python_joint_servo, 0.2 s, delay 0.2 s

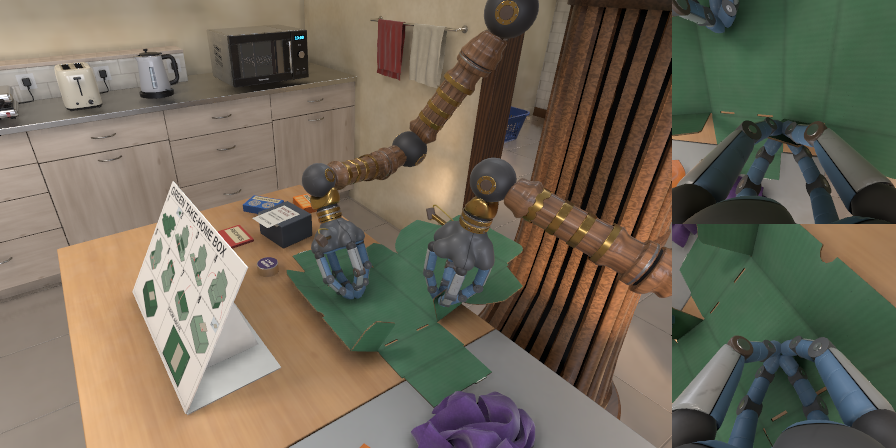R joints 61 29 -77 95 60 -88 112, 623 -136 816, 1 55 -83, 1 -83 -55, 2, tips 0 -18 178, 12 -6 177, 0 4 171, -11 -6 177. L joints 52 41 -103 124 36 -97 113, 504 40 873, 17 -13 -98, -71 -71 -2, 5, tips 0 7 179, 10 -2 180, -1 -17 175, -18 -1 178. Torso joints 420. Base. Camera 1097 553 1487, -46 -74 -50, -85 53 -1
right.servo_j([1.056, 0.502, -1.339, 1.659, 1.039, -1.529, 1.960])
right.gripper.move(0.002)
right.move_thumb(0.000, -0.018, 0.178)
right.move_index(0.012, -0.006, 0.177)
right.move_middle(0.000, 0.004, 0.171)
right.move_ring(-0.011, -0.006, 0.177)
left.servo_j([0.914, 0.719, -1.790, 2.160, 0.629, -1.689, 1.973])
left.gripper.move(0.005)
left.move_thumb(0.000, 0.007, 0.179)
left.move_index(0.010, -0.002, 0.180)
left.move_middle(-0.001, -0.017, 0.175)
left.move_ring(-0.018, -0.001, 0.178)
torso.move(0.420)
base.move(0.000, 0.000, 0.000)

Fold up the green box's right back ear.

right.servo_j([1.054, 0.497, -1.342, 1.641, 1.039, -1.523, 1.950])
right.gripper.move(0.007)
right.move_thumb(0.000, -0.015, 0.176)
right.move_index(0.011, -0.002, 0.177)
right.move_middle(0.000, 0.012, 0.176)
right.move_ring(-0.011, -0.002, 0.177)
left.servo_j([0.672, 0.780, -1.498, 1.799, 1.051, -1.770, 1.829])
left.gripper.move(0.000)
left.move_thumb(0.000, -0.002, 0.174)
left.move_index(-0.005, 0.000, 0.171)
left.move_middle(0.000, -0.013, 0.173)
left.move_ring(-0.006, 0.001, 0.171)
torso.move(0.419)
